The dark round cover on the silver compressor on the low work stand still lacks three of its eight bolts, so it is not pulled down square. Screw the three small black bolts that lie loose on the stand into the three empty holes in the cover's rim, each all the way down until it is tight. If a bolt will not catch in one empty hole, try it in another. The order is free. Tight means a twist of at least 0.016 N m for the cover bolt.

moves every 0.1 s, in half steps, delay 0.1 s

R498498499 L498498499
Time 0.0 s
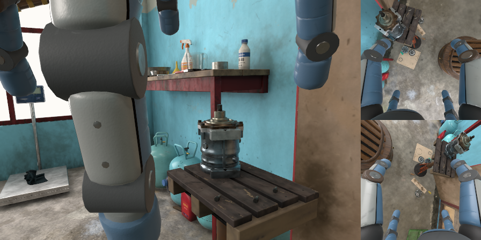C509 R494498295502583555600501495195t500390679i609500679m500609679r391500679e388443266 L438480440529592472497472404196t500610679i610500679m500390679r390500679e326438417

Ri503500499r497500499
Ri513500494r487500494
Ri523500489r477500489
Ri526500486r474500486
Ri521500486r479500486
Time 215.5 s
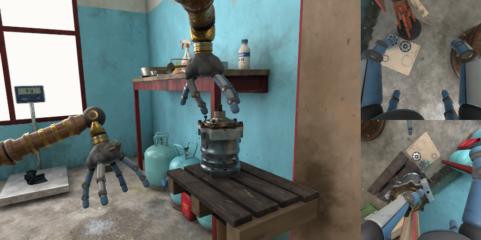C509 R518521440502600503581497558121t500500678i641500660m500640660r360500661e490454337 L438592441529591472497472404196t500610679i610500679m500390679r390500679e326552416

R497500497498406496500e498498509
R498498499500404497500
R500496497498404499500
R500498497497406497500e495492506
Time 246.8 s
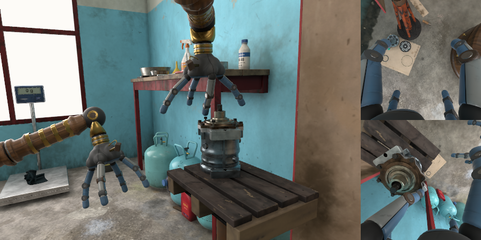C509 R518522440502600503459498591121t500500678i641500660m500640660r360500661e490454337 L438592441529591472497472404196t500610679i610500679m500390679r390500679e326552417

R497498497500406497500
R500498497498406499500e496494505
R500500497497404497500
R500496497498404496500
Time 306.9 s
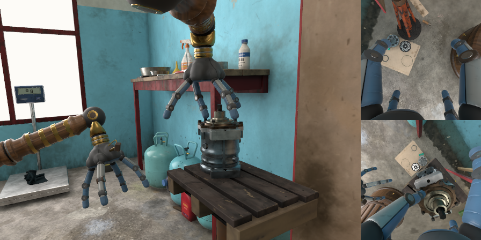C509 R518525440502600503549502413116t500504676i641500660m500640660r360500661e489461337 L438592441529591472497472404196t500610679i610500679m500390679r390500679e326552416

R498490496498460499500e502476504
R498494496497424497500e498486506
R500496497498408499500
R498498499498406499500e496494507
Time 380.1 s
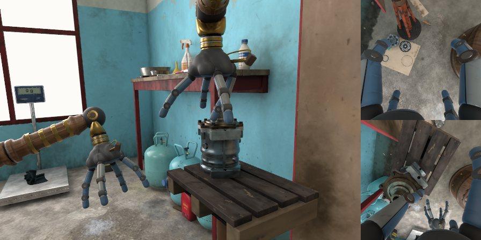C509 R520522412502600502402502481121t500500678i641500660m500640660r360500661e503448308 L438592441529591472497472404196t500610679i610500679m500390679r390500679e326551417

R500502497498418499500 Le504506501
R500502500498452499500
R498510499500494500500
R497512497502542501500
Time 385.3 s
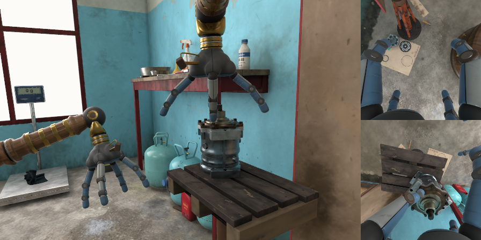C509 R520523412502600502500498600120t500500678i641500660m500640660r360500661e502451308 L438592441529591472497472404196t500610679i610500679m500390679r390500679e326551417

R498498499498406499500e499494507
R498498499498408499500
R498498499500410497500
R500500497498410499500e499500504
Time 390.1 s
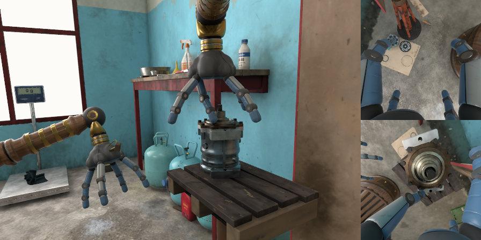C509 R520524412502600502559500420119t500502678i641500660m500640660r360500661e502456308 L438592441529592472497472404196t500610679i610500679m500390679r390500679e326552417

R498494496500420497500e502486504
R498498499500406497500
R500500497498404499500
R498498499498404499500e499496507
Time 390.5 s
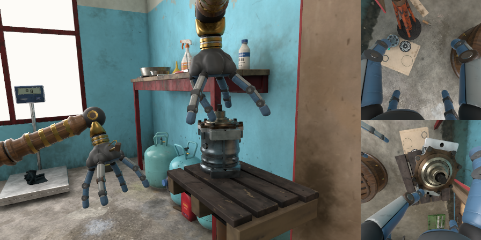C509 R520523412502600502592499460120t500500678i641500660m500640660r360500661e502454308 L438592441529591472497472404196t500610679i610500679m500390679r390500679e326552417

R498498499498406499500
R498498499497406497500e499488504
R500498497497406497500
R500496497498404499500
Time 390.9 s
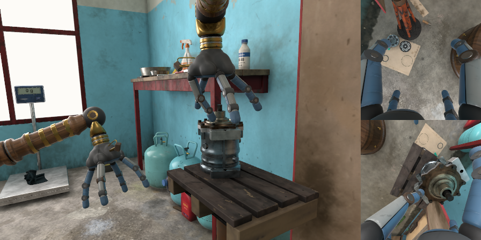C509 R520523412502600502595498532120t500500678i641500660m500640660r360500661e502452308 L438592441529592472497472404196t500610679i610500679m500390679r390500679e326552417

R498498499498404499500e499496504
R498500499498406499500
R498498499497406497500e498496506
R500500497498406496500
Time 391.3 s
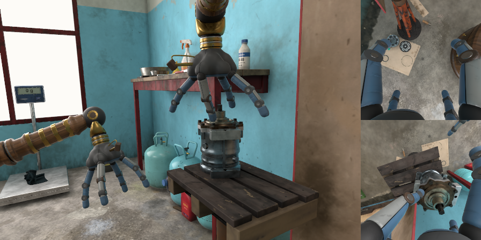C509 R520523412502600502549498587120t500500678i641500660m500640660r360500661e502451308 L438592441529591472497472404196t500610679i610500679m500390679r390500679e326551417

R498498499500406497500e500494506
R498500499498406499500
R501496498498408499500e499496507
R500498497498410499500
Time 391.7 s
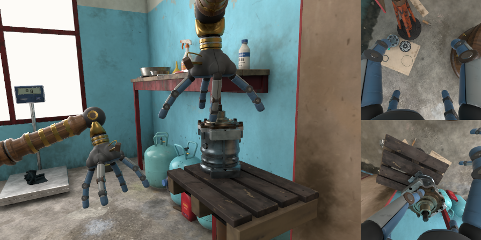C509 R520523412502600502479499598120t500500678i641500660m500640660r360500661e503450308 L438592441529592472497472404196t500610679i610500679m500390679r390500679e326551417

R498498499500410497500e500496503
R498500499498408496500
R500496497498408496500
R500496497498410499500e499498504
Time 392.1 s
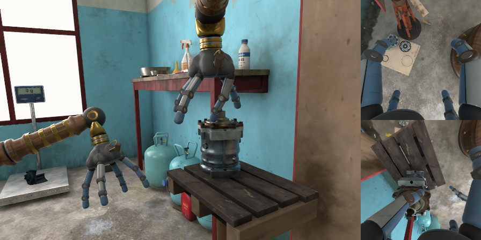C509 R520523412503600502420501560120t500500678i641500660m500640660r360500661e503449308 L438592440529592472497472404196t500610679i610500679m500390679r390500679e326552417

R500498497498410499500
R498498499498408499500e499496504
R498500499500408497500
R498498499500410497500e500498500
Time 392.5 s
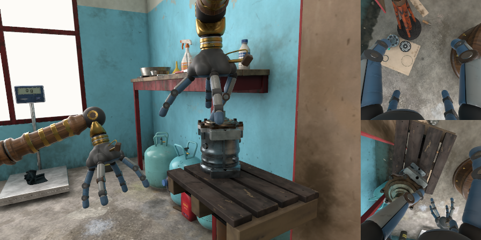C509 R520523412502600502400502494120t500500678i641500660m500640660r360500661e503449308 L438592441529592472497472404196t500610679i610500679m500390679r390500679e326551417

R500498497498410496500
R500500497498424499500
R498508499500460500500
R498512499500504500500e498506506
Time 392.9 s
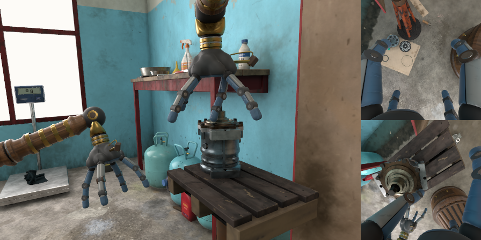C509 R520523412502600502421503439120t500500678i641500660m500640660r360500661e503448307 L438592440529592472497472404196t500610679i610500679m500390679r390500679e326552417

R498506499500550500500e498502506
R500506497502582501500
R500506497503594503500e500506500
R498504496503594503500
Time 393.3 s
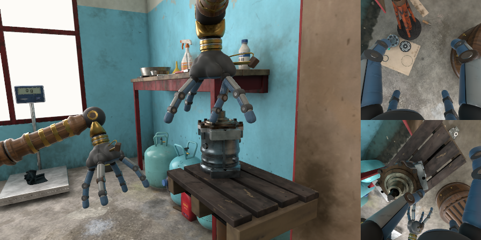C509 R520524413502600502409503458119t500501678i641500660m500640660r360500661e503449308 L438592441529591472497472404196t500610679i610500679m500390679r390500679e326551417

R497504497500594503500
R497504497500594503500e496512507
R497504497502594501500 Le502494501
R498504496503592503500e500504503
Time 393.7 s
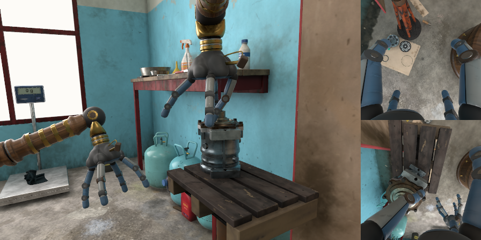C509 R520524412503600502404502528119t500502677i641500660m500640660r360500661e503450308 L438592440529591472497472404196t500610679i610500679m500390679r390500679e326551417

R498504496503592503500
R498504499500594503500
R498504499502596504500e498506506
R498504499503596503500
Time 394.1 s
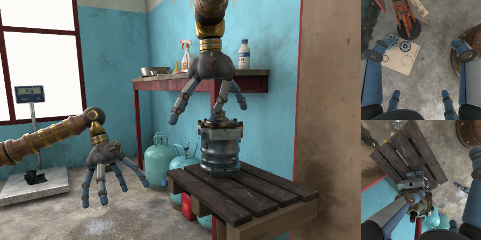C509 R520524412503600502445500584118t500503677i641500660m500640660r360500661e503451308 L438592440529592472497472404196t500610679i610500679m500390679r390500679e326552417

R498504496502596501500
R500504497502596501500e498512506
R498504499502596501500
R498504499503596503500e499506504
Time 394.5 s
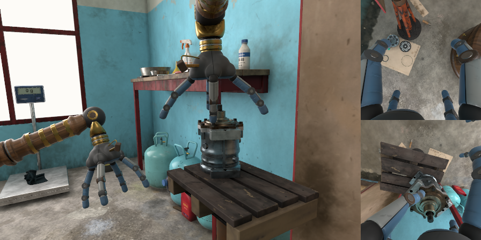C509 R520524412503600502515498599118t500503677i641500660m500640660r360500661e502452308 L438592441529591472497472404196t500610679i610500679m500390679r390500679e326552417

R498504499503598503500
R498504499503598503500
R498504499503596503500e498514506
R500504497500596503500
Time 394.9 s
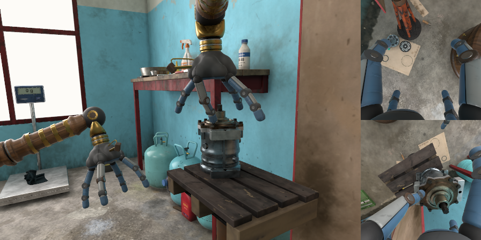C509 R520524412503600502571497570118t500503677i641500660m500640660r360500661e502454308 L438592441529591472497472404196t500610679i610500679m500390679r390500679e326552417

R500504497500596503500e498506506
R497504497503596503500
R498502499503596503500
R500502497503598503500e499510502
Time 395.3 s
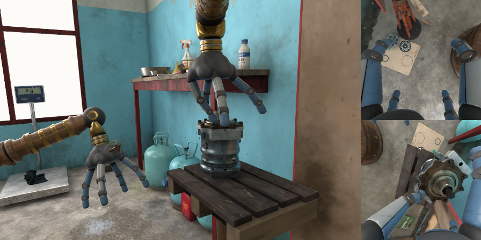C509 R520524412502600502600498496117t500503677i641500660m500640660r360500661e502455308 L438592441529591472497472404196t500610679i610500679m500390679r390500679e326552417

R497504497502598501500
R497502497502596501500
R497502497502574501500
R498502499502536501500e496520505
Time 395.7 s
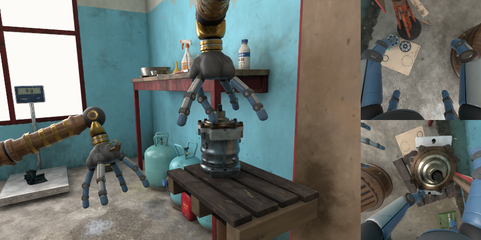C509 R520524412502600502571500430117t500503677i641500660m500640660r360500661e502457308 L438592441529591472497472404196t500610679i610500679m500390679r390500679e326552417

hold
hold
hold
R498496499
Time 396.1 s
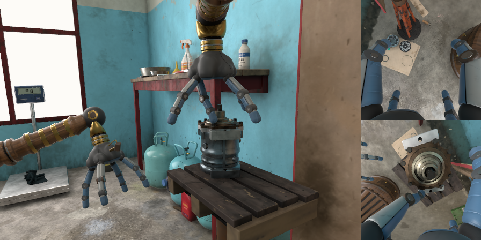C509 R520524412501600502559501419117t500503677i641500660m500640660r360500661e502459308 L438592440529591472497472404196t500610679i610500679m500390679r390500679e326552417

R498490499500494500500
R497490497498460499500e502478501
R498494496498424499500e503472503
R500496497498408499500
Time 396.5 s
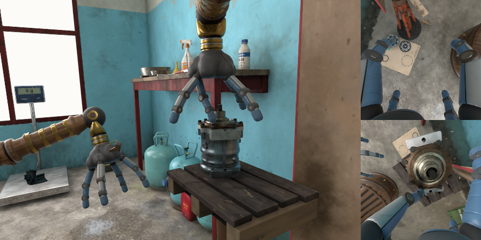C509 R520523412502600502569500428120t500500678i641500660m500640660r360500661e502457308 L438592441529592472497472404196t500610679i610500679m500390679r390500679e326552417

R501498498500404497500
R498498499500404497500e500492503
R498498499497404497500
R498496499497406497500
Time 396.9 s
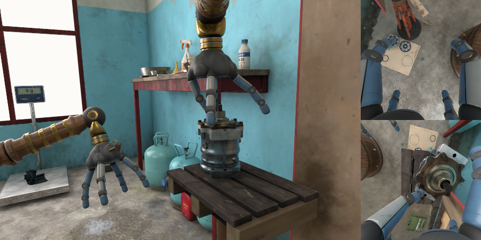C509 R520523412502600502600498492120t500500678i641500660m500640660r360500661e502454308 L438592441529591472497472404196t500610679i610500679m500390679r390500679e326552417

R498500499498406499500e499498504
R500498497498404499500
R500498497498404499500e500490503
R498498499498406499500
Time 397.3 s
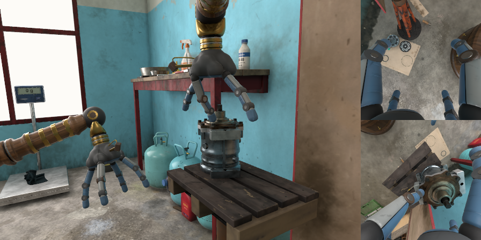C509 R520523412502600502579497561120t500500678i641500660m500640660r360500661e502453308 L438592441529591472497472404196t500610679i610500679m500390679r390500679e326551417

R498496499498406496500
R498498499498406496500e499496504
R500500497498406499500
R500498497498406499500e500492503
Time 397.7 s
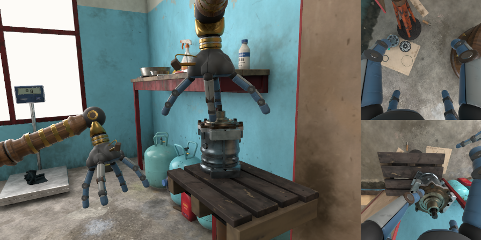C509 R520523412503600502518498598120t500500678i641500660m500640660r360500661e502451308 L438592440529591472497472404196t500610679i610500679m500390679r390500679e326552417

R498500499497406497500
R498496499498406496500
R498496499498406499500e499496502
R500498497498408499500
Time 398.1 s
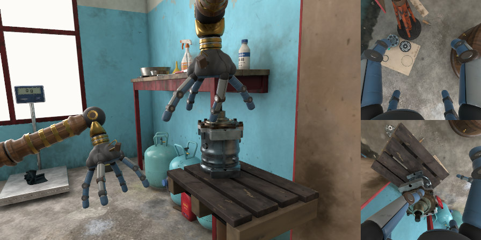C509 R520523412503600502448500585120t500500678i641500660m500640660r360500661e503451308 L438592441529591472497472404196t500610679i610500679m500390679r390500679e326552417

R501498498500410497500e500494503
R500500497500410497500
R500498497497408497500
R498498499497408497500e498498506
